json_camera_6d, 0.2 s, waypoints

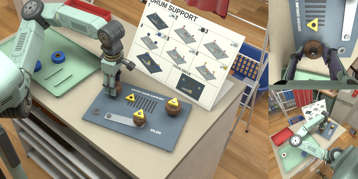R -77 -17 1280, -1 68 73, -41 67 -62, 55. Base. Camera 980, 0 -68 -73
{"arm": {"position": [-0.077, -0.017, 1.280], "rotation": [0.913, 0.301, -0.275, -0.407, 0.666, -0.624], "gripper": 0.055}, "base": [0.000, 0.000, 0.000]}

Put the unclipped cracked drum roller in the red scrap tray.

{"arm": {"position": [-0.077, -0.025, 1.270], "rotation": [0.913, 0.302, -0.274, -0.408, 0.666, -0.625], "gripper": 0.046}, "base": [0.000, 0.000, 0.000]}
